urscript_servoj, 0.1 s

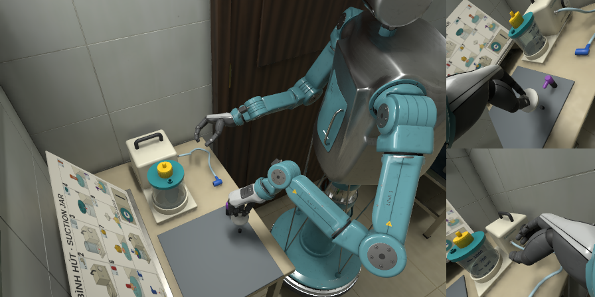R joints 20 10 -40 99 -18 -45 108, 542 -3 921, 47 73 -50, 84 -54 0, 30, tips 15 24 124, 21 70 125, 4 70 126. L joints 6 46 -26 128 13 -78 52, 398 264 874, 0 0 -100, -99 -12 0, 0, tips 16 -36 124, 16 -58 126, 6 -44 67. Torso joints 355. Base. Camera 419 806 1687, 4 -71 -70, -100 -7 1
servoj([0.3414, 0.1740, -0.7025, 1.7236, -0.3103, -0.7785, 1.8909]) # right
rq_move(175) # right
set_thumb([0.015, 0.024, 0.124]) # right
set_index([0.021, 0.070, 0.125]) # right
set_middle([0.004, 0.070, 0.126]) # right
servoj([0.1075, 0.7975, -0.4593, 2.2418, 0.2230, -1.3586, 0.9027]) # left
rq_move(254) # left
set_thumb([0.016, -0.036, 0.124]) # left
set_index([0.016, -0.058, 0.126]) # left
set_middle([0.006, -0.044, 0.067]) # left
set_torso([0.355])
set_base([0.000, 0.000, 0.0000])

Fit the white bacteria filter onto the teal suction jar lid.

rq_move(174) # right
set_thumb([0.015, 0.025, 0.124]) # right
servoj([0.2769, 0.7428, -0.4644, 2.2448, 0.3056, -1.5136, 0.8561]) # left
rq_move(255) # left
set_thumb([0.016, -0.044, 0.122]) # left
set_index([0.017, -0.051, 0.123]) # left
set_middle([0.006, -0.044, 0.066]) # left
set_base([0.000, 0.000, -0.0003])
